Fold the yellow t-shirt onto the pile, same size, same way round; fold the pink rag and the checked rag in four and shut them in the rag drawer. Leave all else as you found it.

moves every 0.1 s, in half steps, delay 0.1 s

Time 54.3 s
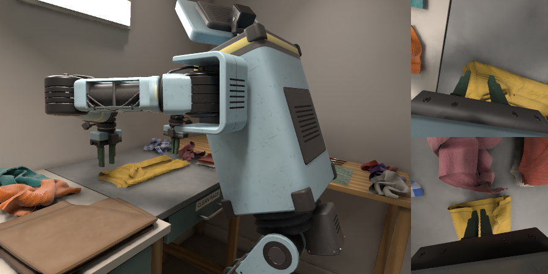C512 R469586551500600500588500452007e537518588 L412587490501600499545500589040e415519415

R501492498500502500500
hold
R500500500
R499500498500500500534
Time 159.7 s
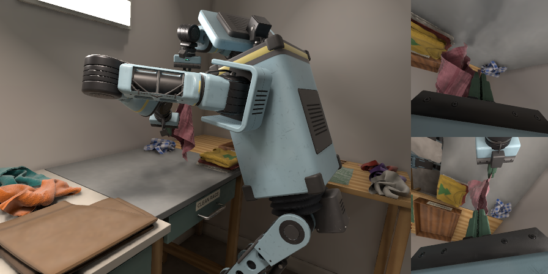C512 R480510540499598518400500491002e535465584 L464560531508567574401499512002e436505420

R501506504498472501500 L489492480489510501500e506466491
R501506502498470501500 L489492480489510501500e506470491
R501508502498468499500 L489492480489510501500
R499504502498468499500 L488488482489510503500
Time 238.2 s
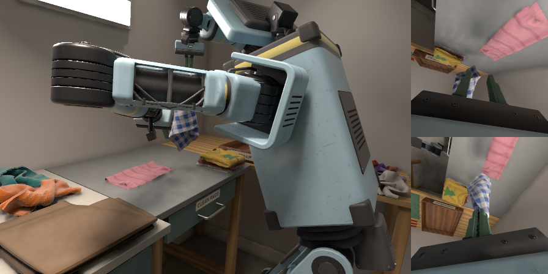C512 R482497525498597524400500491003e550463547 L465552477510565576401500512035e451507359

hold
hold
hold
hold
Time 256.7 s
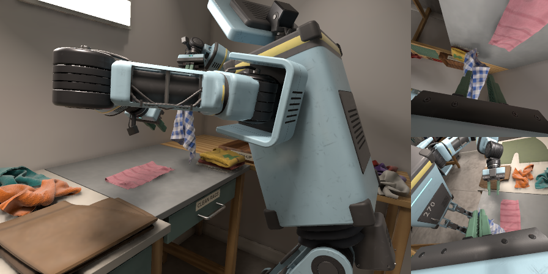C512 R482499519495562422401506512003e557493570 L463546481535558574410500543035e449508363

R508500494489488510500
R505500495490490508500
R505496495492492506500
R503500497495494503500
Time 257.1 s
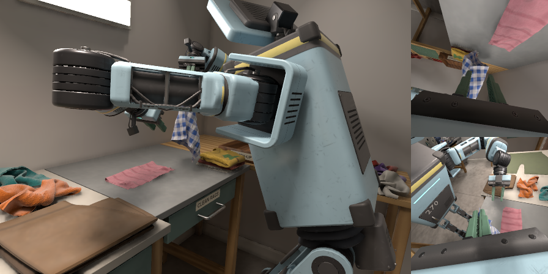C512 R484499518498555416400501503003e557498571 L463546481535558574410500543035e449508363

hold
hold
hold
hold
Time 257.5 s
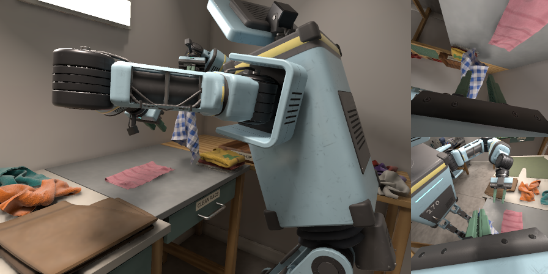C512 R484499517500553415400499500003e556499571 L463546481535558574409500543035e449508363

hold
hold
hold
hold
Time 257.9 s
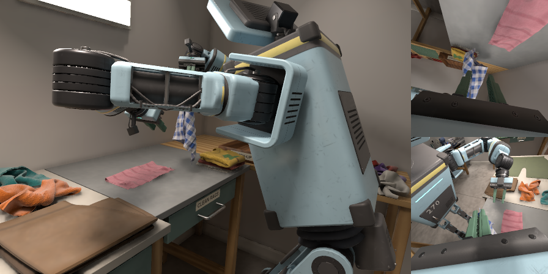C512 R484499517500553415400499500003e556499570 L463546481535558574409500543035e449508363

hold
hold
hold
hold
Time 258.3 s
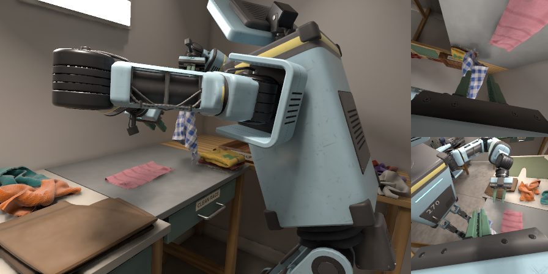C512 R484499517500553415400499500003e556499570 L463546481535558574409500543035e449508363

hold
hold
hold
hold
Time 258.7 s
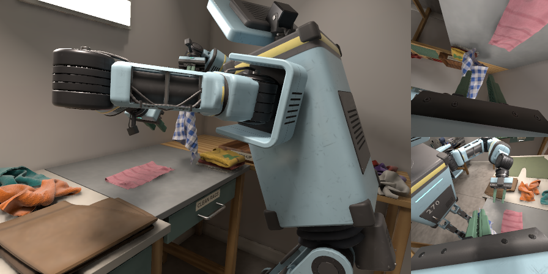C512 R484499517500553415400499500003e556499570 L463546481535558574409500543035e449508363

hold
hold
hold
hold
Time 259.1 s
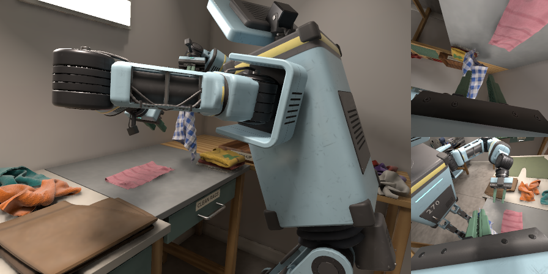C512 R484499517500553415400499500003e556499570 L463546481535558574409500543035e449508363

hold
hold
hold
hold
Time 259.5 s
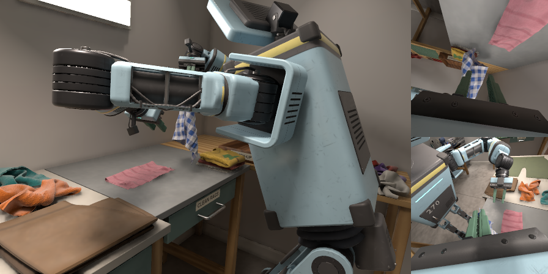C512 R484499517500553415400499500003e556499570 L463546481535558574409500543035e449508363

hold
hold
hold
hold
hold
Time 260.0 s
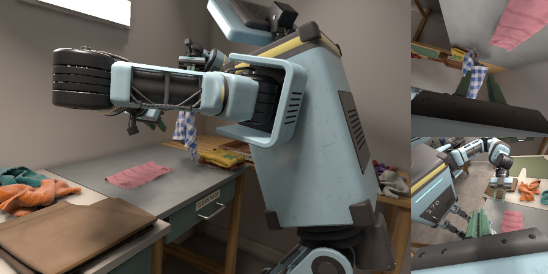C512 R484499517500553415400499500003e556499570 L463546481535558574409500543035e449508363

hold
L500486506502500501495
L502472515502498499500
L506460524504498499500
L509452529505498497500e494474523
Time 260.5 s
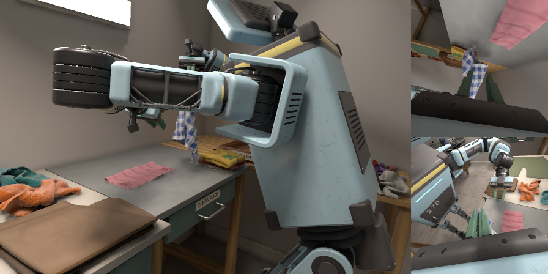C512 R484499517500553415400500500003e556499570 L463543482534557575409500542030e449507364

L510446534505496497500e493472525
L511442538505496497500e493474527
L513440543507496498500e493474535
L515436545507496498500e494468538
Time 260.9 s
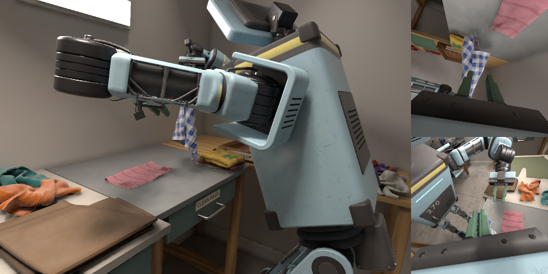C512 R484499517500553415400500500003e556499571 L465532489534554577408500540030e447502370

L517440546507496498500
L517440546507496498500
L519446546505496497500
L519448546507498498500
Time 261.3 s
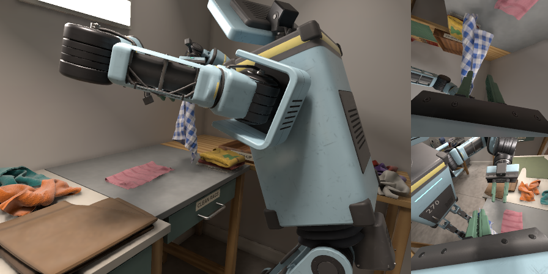C512 R484499517500553415400500500003e556499570 L468519499532549581407499537030e446495378

L519454544507498498500e502468538
L518458540505498497500
L516466533504498499500
R500496500 L512470526504498499500
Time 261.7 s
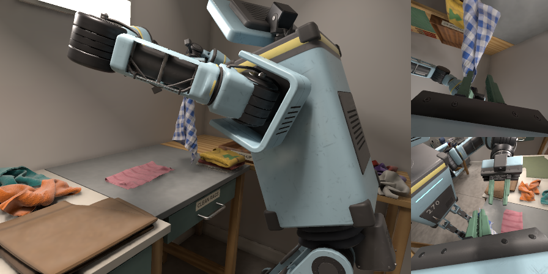C512 R484499517500553415400500500003e556500571 L472509509532546583407500536030e446489387

L507486514
hold
hold
hold
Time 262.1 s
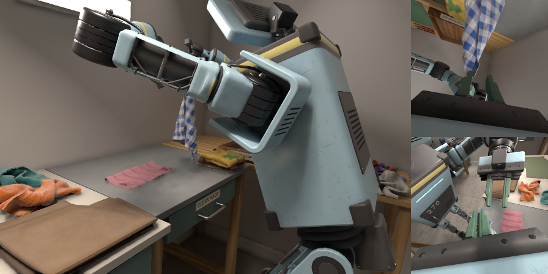C512 R484499517500553415400500500003e556499570 L474505512531544584406500535030e447487390

L500504508
L497504518
L498506524501498498500
L501508527
L504512530
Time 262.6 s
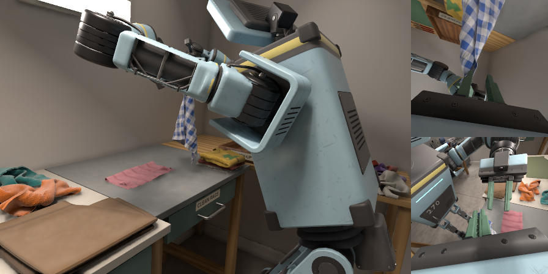C512 R484499517500553415400500500003e556499570 L474506515531544584406500534030e446487393

L506512531
L509514529
L510514525e504490524
L511514522e504490522
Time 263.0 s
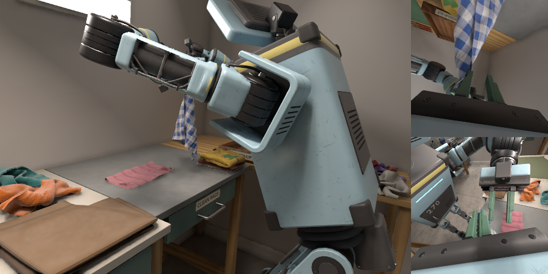C512 R484499517500553415400500500003e556499570 L475508522531543585406500534030e446487399

L510510517
hold
L501500502
hold
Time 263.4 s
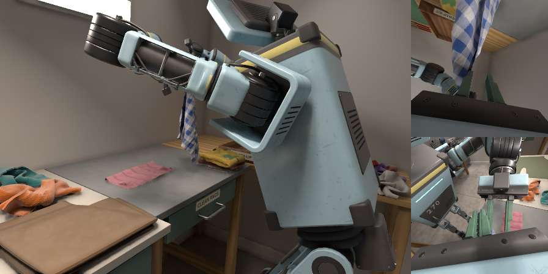C512 R484499517500553415400500500003e556499570 L477511526531544585406500534030e447486403

hold
hold
hold
hold
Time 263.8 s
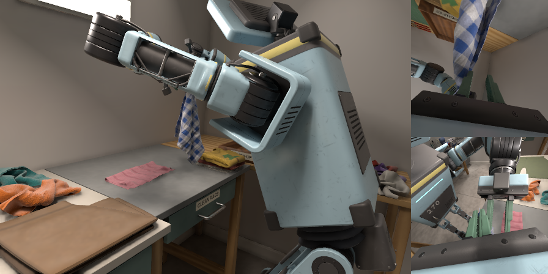C512 R484499517500553415400499500003e556499570 L477511526531543585406500534030e447486403

hold
hold
hold
hold
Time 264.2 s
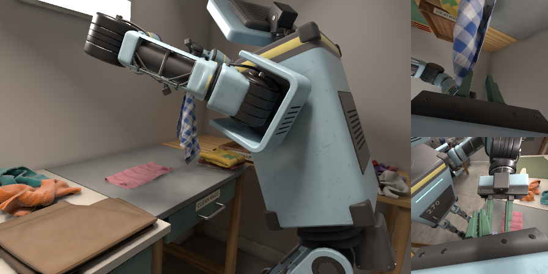C512 R484499517500553415400500500003e556499571 L477511526531543585406500534030e447486403

hold
hold
hold
hold
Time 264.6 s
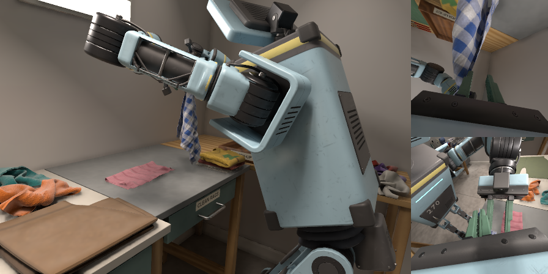C512 R484499517500553415400500500003e556499571 L477511526531543585406500534030e447486403

hold
hold
hold
hold
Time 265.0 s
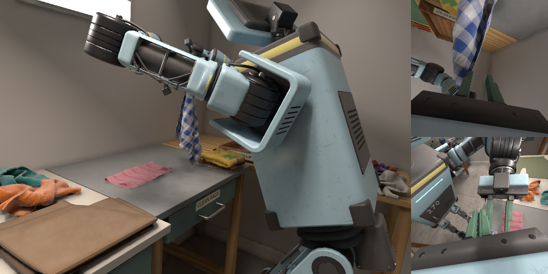C512 R484499517500553415400500500003e556499571 L477511526531543585406500534030e447486403

hold
hold
hold
hold
